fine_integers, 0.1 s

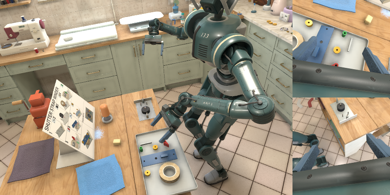R 352 -244 229, 29 68 -68, 95 -29 11, 110. L 462 344 117, 74 10 -67, 14 -99 1, 107. Base. Camera 548 1052 880, -7 -79 -61, -98 18 -13
35240,-24378,22934,-20244,-15733,-9807,11000,46159,34400,11725,-28169,-2004,-12578,10651,0,0,0

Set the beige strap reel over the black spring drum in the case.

35250,-24382,22930,-20251,-15739,-9802,11000,45641,40912,11022,-27713,-3019,-12421,10651,-2,0,0
